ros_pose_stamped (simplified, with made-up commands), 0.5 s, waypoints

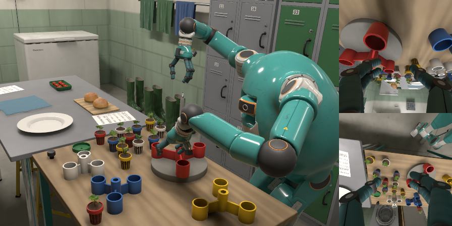R 383 -263 304, 13 11 -98, -63 77 0, 61, tips 0 -40 145, 12 38 146, -12 38 146. L 469 119 131, 21 -56 -81, 94 35 0, 61, tips 0 40 145, 12 -39 147, -12 -38 147. Base. Camera 616 1172 675, -13 -93 -35, -99 12 3
right_pose: {position: {x: 0.3826, y: -0.2630, z: 0.3044}, orientation: {x: -0.335, y: 0.938, z: 0.032, w: 0.082}}
right_gripper: {position: 0.0609}
right_thumb: {thumb_x: 0.0000, thumb_y: -0.0397, thumb_z: 0.1452}
right_index: {index_x: 0.0115, index_y: 0.0384, index_z: 0.1462}
right_middle: {middle_x: -0.0115, middle_y: 0.0384, middle_z: 0.1462}
left_pose: {position: {x: 0.4690, y: 0.1191, z: 0.1310}, orientation: {x: 0.541, y: 0.782, z: -0.179, w: 0.255}}
left_gripper: {position: 0.0611}
left_thumb: {thumb_x: 0.0000, thumb_y: 0.0397, thumb_z: 0.1455}
left_index: {index_x: 0.0115, index_y: -0.0386, index_z: 0.1468}
left_middle: {middle_x: -0.0115, middle_y: -0.0384, middle_z: 0.1467}
base: {forward: 0.0000, left: 0.0000, turn_left: 0.000}

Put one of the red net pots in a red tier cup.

right_pose: {position: {x: 0.3827, y: -0.2631, z: 0.3042}, orientation: {x: -0.335, y: 0.938, z: 0.032, w: 0.082}}
right_gripper: {position: 0.0613}
right_thumb: {thumb_x: 0.0000, thumb_y: -0.0400, thumb_z: 0.1452}
right_index: {index_x: 0.0115, index_y: 0.0388, index_z: 0.1462}
right_middle: {middle_x: -0.0115, middle_y: 0.0388, middle_z: 0.1462}
left_pose: {position: {x: 0.5695, y: 0.2160, z: 0.1359}, orientation: {x: 0.309, y: 0.910, z: -0.086, w: 0.263}}
left_gripper: {position: 0.0613}
left_thumb: {thumb_x: 0.0000, thumb_y: 0.0400, thumb_z: 0.1455}
left_index: {index_x: 0.0115, index_y: -0.0390, index_z: 0.1468}
left_middle: {middle_x: -0.0115, middle_y: -0.0389, middle_z: 0.1468}
base: {forward: 0.0000, left: -0.0002, turn_left: 0.000}
